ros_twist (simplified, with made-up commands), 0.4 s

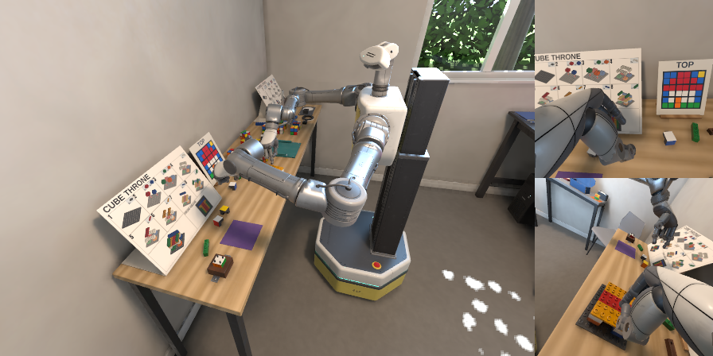R 500 142 96, -11 1 -99, 18 98 -1, 0, tips 20 45 109, 17 68 138, 6 47 80, -11 44 72. L 599 431 163, 16 -47 -87, -94 -34 1, 25, tips 14 -22 134, 16 -79 136, 7 -47 80, -11 -43 71. Base. Camera 167 1149 711, 29 -77 -56, -95 -30 -7

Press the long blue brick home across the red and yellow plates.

right_twist: {linear: {x: 0.000, y: 0.000, z: 0.000}, angular: {x: 0.00, y: 0.00, z: 0.00}}
right_gripper: {position: 0.072}
right_thumb: {thumb_x: -0.018, thumb_y: -0.093, thumb_z: 0.019}
right_index: {index_x: 0.002, index_y: 0.059, index_z: -0.011}
right_middle: {middle_x: 0.000, middle_y: 0.000, middle_z: 0.000}
right_ring: {ring_x: 0.000, ring_y: 0.000, ring_z: 0.000}
left_twist: {linear: {x: 0.000, y: 0.000, z: 0.000}, angular: {x: 0.00, y: 0.00, z: 0.00}}
left_gripper: {position: 0.025}
left_thumb: {thumb_x: 0.000, thumb_y: 0.000, thumb_z: 0.000}
left_index: {index_x: 0.000, index_y: 0.000, index_z: 0.000}
left_middle: {middle_x: 0.000, middle_y: 0.000, middle_z: 0.000}
left_ring: {ring_x: 0.000, ring_y: 0.000, ring_z: 0.000}
cmd_vel: {linear: {x: 0.000, y: 0.000}, angular: {z: 0.000}}
